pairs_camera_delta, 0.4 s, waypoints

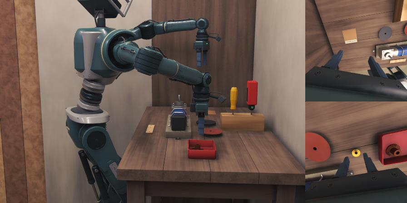R 197 117 1523, 1 98 19, -8 19 -98, 43. L 264 -202 1999, 1 98 18, -45 16 -88, 78. Base. Camera 448, 0 -98 -18

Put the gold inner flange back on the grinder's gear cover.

R: position x=+1 y=+36 z=+8 | L: position x=+0 y=+0 z=+0 | base forward=+0 left=+0 turn_left=+0.0
